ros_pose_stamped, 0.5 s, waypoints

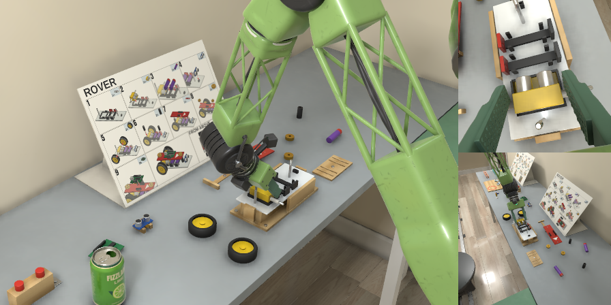R 744 -9 871, 24 -60 -76, -93 -38 0, 62. Base. Camera -354 759 1794, 73 -44 -53, -49 -87 4
pose: {position: {x: 0.7445, y: -0.0087, z: 0.8713}, orientation: {x: 0.779, y: -0.524, z: 0.286, w: 0.192}}
gripper: {position: 0.0619}
base: {forward: 0.0000, left: 0.0000, turn_left: 0.000}

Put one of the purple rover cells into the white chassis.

pose: {position: {x: 0.7693, y: -0.0533, z: 0.9231}, orientation: {x: 0.787, y: -0.520, z: 0.275, w: 0.184}}
